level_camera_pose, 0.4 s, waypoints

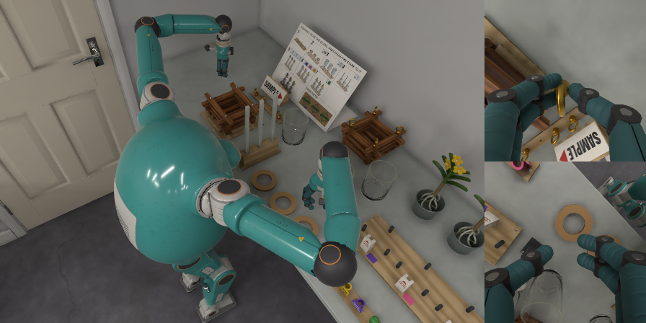R 245 972 619, 0 100 -1, -97 0 23, 25, tips 0 -22 146, 12 21 147, -12 20 146. L -71 1043 1359, -1 100 1, 23 -1 97, 7, tips 0 12 146, 12 -12 146, -12 -13 147. Base. Camera 1178, 1 78 63, 100 -1 0
R561743405500600499403500523025t500500500i500500500m500500500 L482761590499600501523499597007t500500500i500500500m500500500 B500500500

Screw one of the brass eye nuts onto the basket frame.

Rt500501500 L477759573499600500465500594000t500493497i500504498m500507497
